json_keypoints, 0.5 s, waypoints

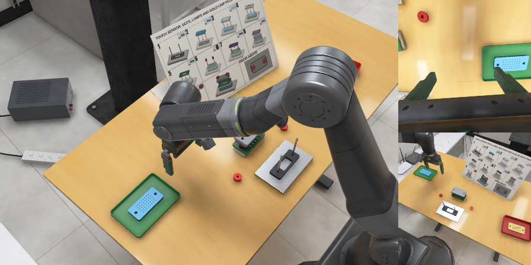R 592 104 898, 0 -1 -100, -3 100 -1, 110. Base. Camera 133 565 1863, 40 -45 -80, -75 -66 0
{"arm": {"points": [591.4, 105.4, 1017.8, 593.7, 39.3, 898.5, 589.7, 168.9, 897.1]}, "base": [0.0, 0.0, 0.000]}

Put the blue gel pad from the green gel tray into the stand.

{"arm": {"points": [614.6, 231.1, 987.3, 615.8, 165.6, 867.6, 614.0, 295.2, 866.9]}, "base": [-0.1, 0.1, 0.000]}
